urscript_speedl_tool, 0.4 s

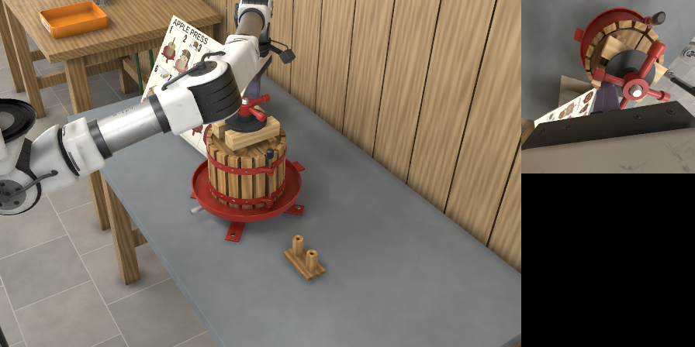R -12 753 1269, -2 100 -2, -32 -2 -95, 0. Base. Camera 1048, 0 61 79, 100 0 0

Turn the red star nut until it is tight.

speedl(in_tool([0.004, -0.001, 0.000, 0.00, 0.00, 0.00]), a=5)
rq_move(253)
set_base([0.000, 0.000, 0.000])
